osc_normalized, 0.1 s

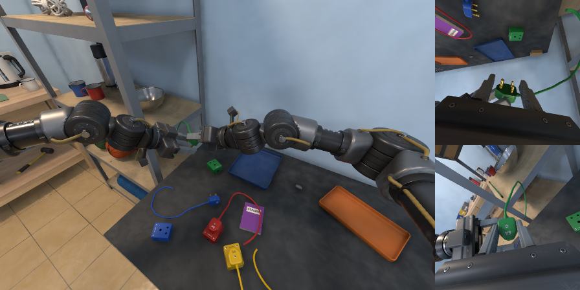R 603 97 1069, 48 78 -41, 51 -63 -59, 37. L 595 121 1046, 51 -63 -58, 84 50 20, 52. Base. Camera 136 3 1430, 77 3 -64, 4 -100 0

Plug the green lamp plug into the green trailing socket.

[0.002, 0.003, 0.001, -0.007, 0.001, 0.000, 0.51, -0.037, 0.049, 0.032, 0.037, -0.047, -0.041, 0.06, 0.000, 0.000, 0.000]
